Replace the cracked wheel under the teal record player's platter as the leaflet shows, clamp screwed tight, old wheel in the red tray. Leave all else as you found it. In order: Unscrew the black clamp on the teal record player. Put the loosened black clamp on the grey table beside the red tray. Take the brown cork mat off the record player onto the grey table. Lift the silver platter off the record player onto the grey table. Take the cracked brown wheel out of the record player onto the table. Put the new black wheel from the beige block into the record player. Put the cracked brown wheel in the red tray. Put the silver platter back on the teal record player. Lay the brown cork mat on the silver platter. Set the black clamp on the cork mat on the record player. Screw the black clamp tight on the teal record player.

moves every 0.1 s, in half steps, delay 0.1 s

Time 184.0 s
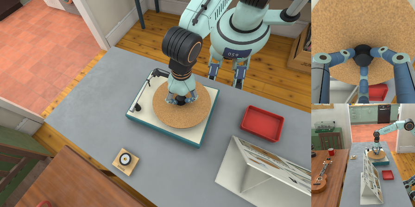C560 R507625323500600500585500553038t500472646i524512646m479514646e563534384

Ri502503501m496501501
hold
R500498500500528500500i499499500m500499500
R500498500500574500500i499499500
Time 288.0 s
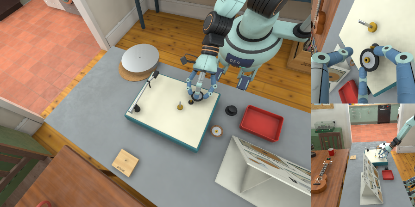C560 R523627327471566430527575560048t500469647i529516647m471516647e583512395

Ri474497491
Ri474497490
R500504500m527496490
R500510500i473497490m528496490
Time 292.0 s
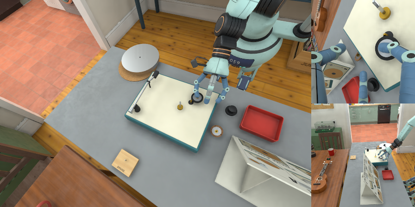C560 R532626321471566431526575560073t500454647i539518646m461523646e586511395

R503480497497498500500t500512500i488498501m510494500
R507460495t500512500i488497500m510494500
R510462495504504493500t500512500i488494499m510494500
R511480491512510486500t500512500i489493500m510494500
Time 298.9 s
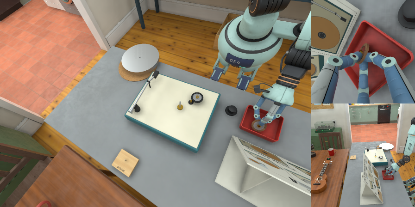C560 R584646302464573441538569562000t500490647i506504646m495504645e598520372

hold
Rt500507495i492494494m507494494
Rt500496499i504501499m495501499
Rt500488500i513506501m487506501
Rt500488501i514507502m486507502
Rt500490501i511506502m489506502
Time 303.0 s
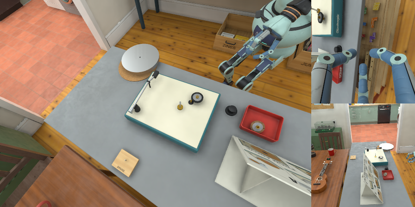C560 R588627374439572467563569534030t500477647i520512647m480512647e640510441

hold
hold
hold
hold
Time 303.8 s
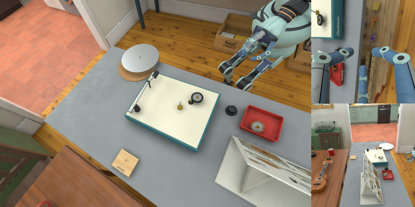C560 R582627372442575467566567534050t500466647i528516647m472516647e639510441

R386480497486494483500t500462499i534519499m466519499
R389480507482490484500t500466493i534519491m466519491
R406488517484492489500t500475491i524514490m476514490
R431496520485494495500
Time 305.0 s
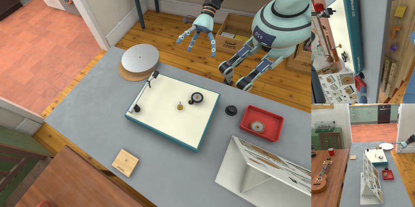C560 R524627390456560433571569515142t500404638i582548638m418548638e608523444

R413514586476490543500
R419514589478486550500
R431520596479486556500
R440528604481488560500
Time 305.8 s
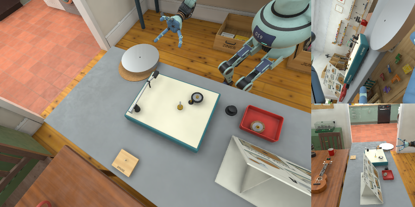C560 R493636431446500416506600496142t500404638i582548638m418548638e574564469

R422556520489504519500
R427526493485504511500
R441506473485500505500
R460494466487498502500
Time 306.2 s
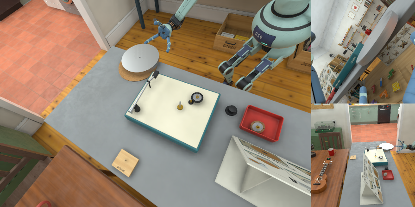C560 R478646438447483417488598487142t500404638i582548638m418548638e568592474

R480494475493500499500
hold
hold
R500500497
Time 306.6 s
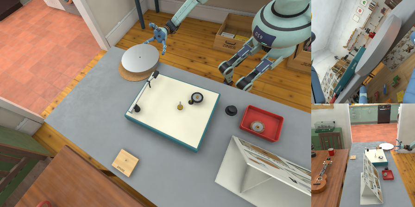C560 R473645433448478418488597481142t500404638i582548638m418548638e568599472

hold
hold
R498500499
R497500497
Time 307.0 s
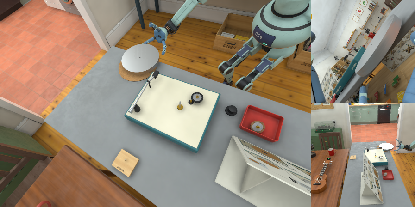C560 R473645433447478418488597481142t500404638i582548638m418548638e568599471

hold
hold
hold
Rt500507506
Rt500511507
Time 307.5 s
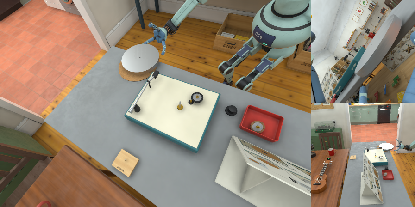C560 R472645433447478418488597481142t500404638i582548638m418548638e568599471

Rt500517509
Rt500528511
Rt500528510
Rt500529507
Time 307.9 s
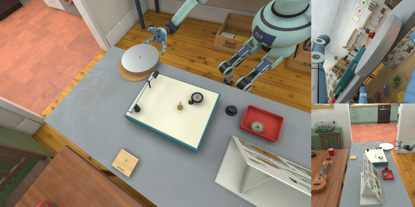C560 R472645433447478418488597481142t500429651i582548638m418548638e568599471

Rt500530504
Rt500530501
Rt500526499
Rt500517498
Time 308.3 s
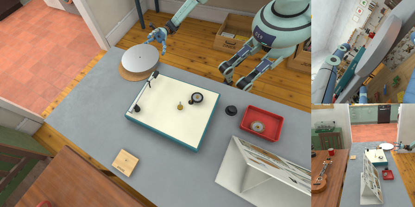C560 R472645433447478418488597481133t500466656i582548638m418548638e568599471

Rt500511498
Rt500507498
Rt500506498
Rt500505498
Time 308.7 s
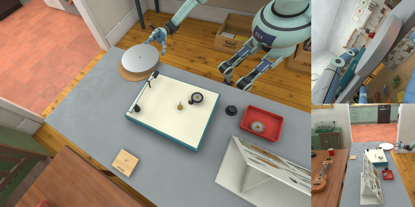C560 R472645433447478418488597481123t500481654i582548638m418548638e568599471

Rt500504497
Rt500504497
Rt500505497
Rt500506496
Rt500504497
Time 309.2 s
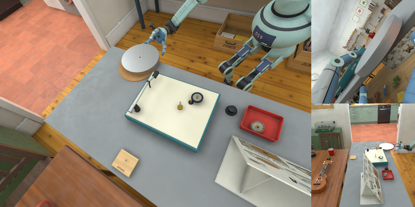C560 R472645433447478418488597481119t500488650i582548638m418548638e568599471

hold
R495500493
R487498478
R480498467
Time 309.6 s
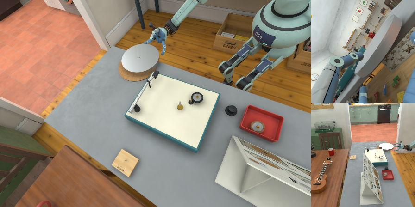C560 R472645432447478418488597481116t500492647i582548638m418548638e568599471

R479498463
R478496468
R481494473500498500500
R488490480
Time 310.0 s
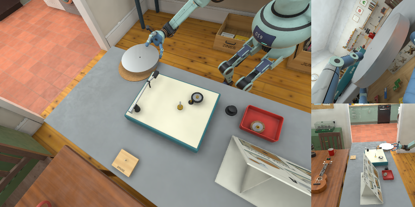C560 R468645425448478418488597481116t500492647i582548638m418548638e567603467

R497486492
R498484499
R499486502
R500486500
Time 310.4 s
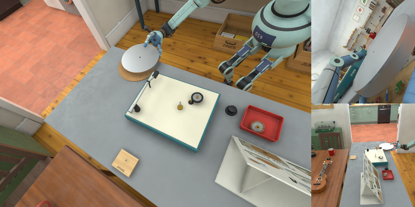C560 R466642422448478417488597481116t500492647i582548638m418548638e567603466

R500486500
R500486500
hold
hold
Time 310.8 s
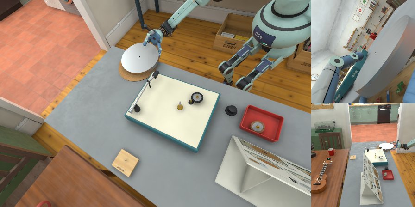C560 R466640422448478417488597481117t500492647i582549638m417549638e567600466

hold
Rt500519486
Rt500528477m501498501
Rt500526475
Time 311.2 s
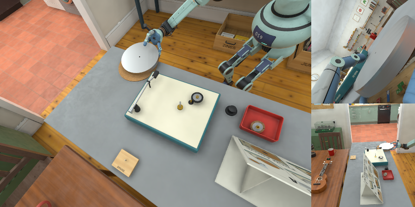C560 R466639422448478417488597481114t500503640i582549638m417549638e567600466

Rt500519473
Rt500517471i499497502
Rt500516470i498495503m502495503
Rt500514470i496492505m504493505
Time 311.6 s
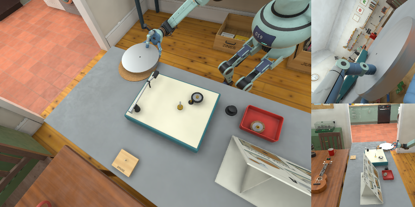C560 R466640422448478417488598481131t500519622i584556634m416556635e567600466

Rt500513470m506490506
hold
hold
R502492501496500502500
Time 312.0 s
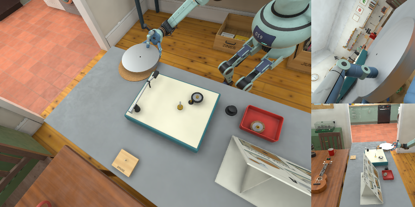C560 R466640422448478417488598482134t500521617i585558633m416558633e567599466

R502486501495500503500
R502484501495500503500
R502484501493500505500
R500486500
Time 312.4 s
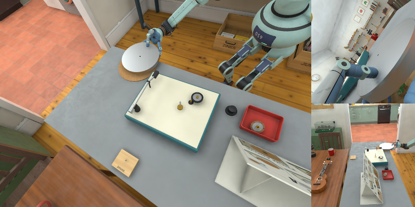C560 R466637423448476418487597479135t500521617i585559633m417559633e567599466

R500486500493500505500
R503486500493500505500
R503486500493500505500
R500484500493500505500
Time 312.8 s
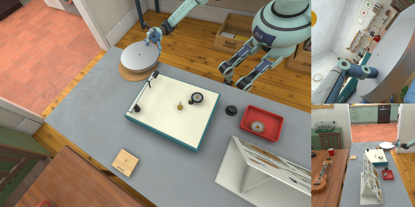C560 R466635423449472419485596477135t500521617i585559632m417559633e567599466

R500486500493500505500
R502490501
hold
hold
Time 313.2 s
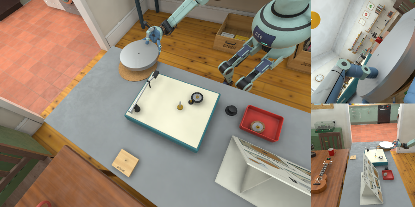C560 R466633423449469419484595474135t500521617i585559632m417559633e567599465

hold
R503476497496500502500
R505452497
R508434497495500503500
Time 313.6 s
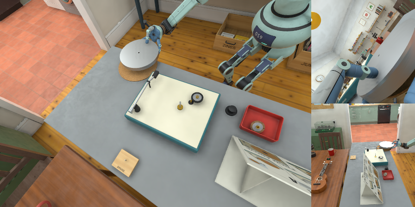C560 R466630423449469420484595473135t500521617i585560632m417559633e567597465

R508430497495500503500
R511426493495500503500
R512424489495500503500
R518428476495500503500
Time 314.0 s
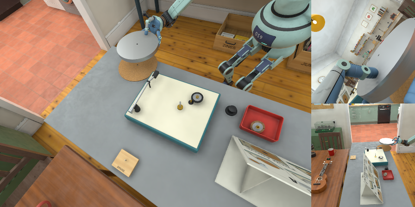C560 R468615422449466421482594471135t500521617i585560632m417559633e568583464

R524436463
R533452446496498505500
R539468433
R541484424
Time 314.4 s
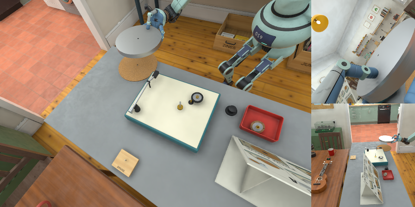C560 R474603413450465421481594470135t500521617i585560632m417559633e572569459

R542494420
R542496417
R542496417499500502500
R543498419
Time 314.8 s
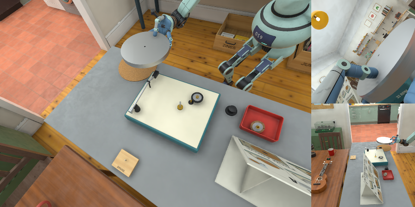C560 R483602395450464421481593470135t500521617i586560632m417559633e575562449

R542498420
R543496419
R542496420499498502500
R543498419
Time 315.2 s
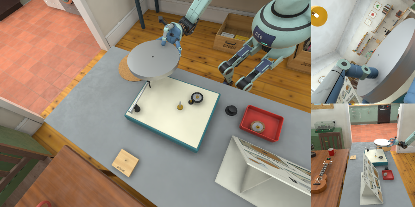C560 R492602378449465421481594470136t500521617i586560632m417559633e579557440

R542498420
R542496420
R543496419
R543496419497500500500
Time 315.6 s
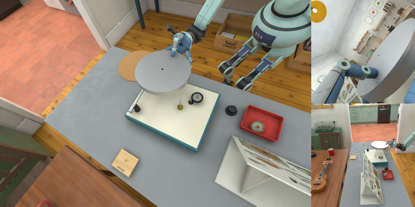C560 R502602360450465421481594471136t500521617i586560632m417559633e584555430

R541498419
R542498420500500500500
R541498422
R533508436500500500500
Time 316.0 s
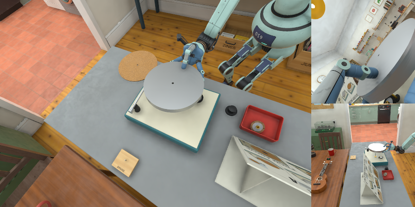C560 R511602343449466421482594471136t500521617i586560632m417559633e589554421

R526522451501500498500
R515530470504500498500
R506530487504500498500
R503518497
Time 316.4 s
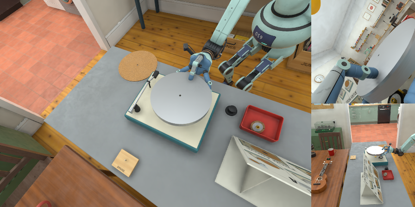C560 R515607333448469420484595474136t500521617i586560632m417559633e591556415

R500504500500500500500
R500496500
hold
hold
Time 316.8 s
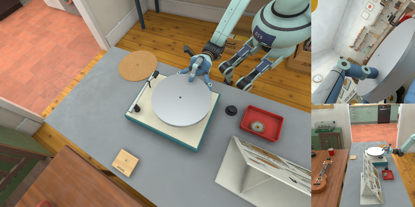C560 R515609333448471420485596475136t500521617i586560632m417559633e591557415

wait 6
R502498501
R500500503
R499500502497500503500
hold
R500498500496500502500
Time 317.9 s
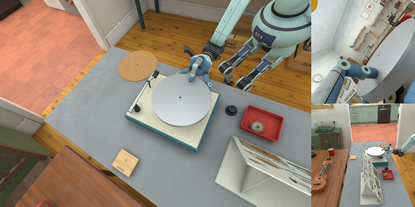C560 R515610334448471420484596475136t500521617i586560632m417559633e591557415

R502498501
hold
R500500500497500503500
R500502500
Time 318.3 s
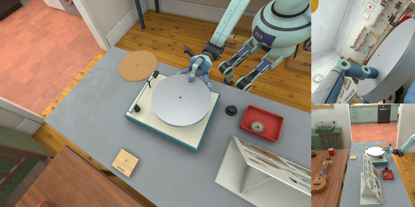C560 R515610334448470420484595475136t500521617i586560632m417559633e590558415

R500504500
R500504500
R500504500
R500506500
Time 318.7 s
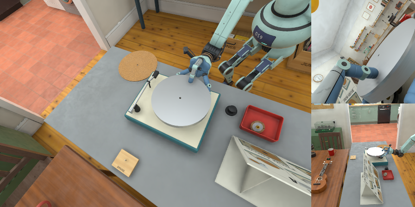C560 R515611334449470420483595475136t500522617i586560632m417559633e590559414

R500504500
R502502501
R502498501
hold
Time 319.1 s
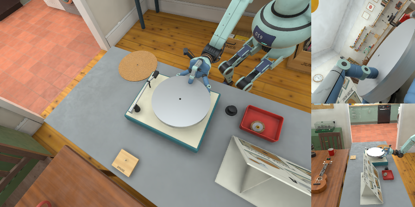C560 R515612334449470420483595475136t500522617i586560632m417559633e589560414

hold
R500502500
R500506500
R498508499
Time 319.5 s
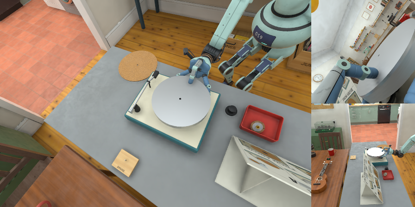C560 R515613334448470420484595475136t500522617i586560632m417559633e589560414

R500508500
R500510500499500502500
R500510500
R500508500
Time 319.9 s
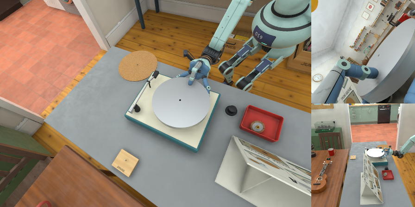C560 R515615334448470420484595475136t500521617i586560632m417559633e589562414

R500506500
hold
hold
R500498500499500502500
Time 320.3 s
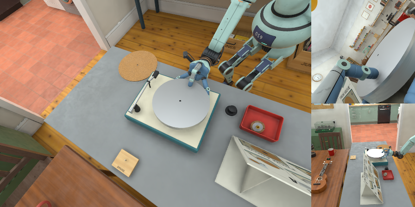C560 R515617334449470420484595475136t500522616i586560632m417559633e588564413

hold
hold
R500502500500500500500
R500508497
